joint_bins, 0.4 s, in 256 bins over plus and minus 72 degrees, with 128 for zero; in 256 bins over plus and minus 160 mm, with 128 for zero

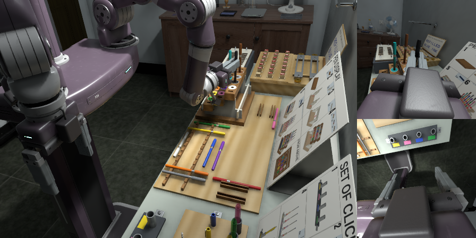R joints 39 2 15 135 0 28 -39, 251 -342 1094, 0 0 -100, 0 -100 0, 94. L joints -8 61 37 95 74 -101 13, 420 351 1014, 44 89 13, 90 -44 1, 10. Torso joints 816. Base. Camera 612 -634 1459, -33 76 -56, 93 35 -8

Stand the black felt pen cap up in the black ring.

128 128 128 128 128 128 128 255 128 130 128 126 129 127 128 62 128 128 128 128
